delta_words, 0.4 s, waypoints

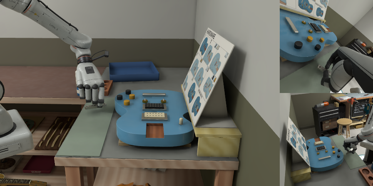R -189 486 1126, 0 100 0, 40 0 -92, 0, tips 24 50 155, 26 80 157, 9 62 93, -14 58 83, -31 58 75. Base. Camera 512, 0 35 94, 100 0 0

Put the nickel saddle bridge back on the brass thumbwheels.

R right 28 up 75 near 4 cw 7 open 1t501508496i501492496m500501497r499503497l500502497 B500500500
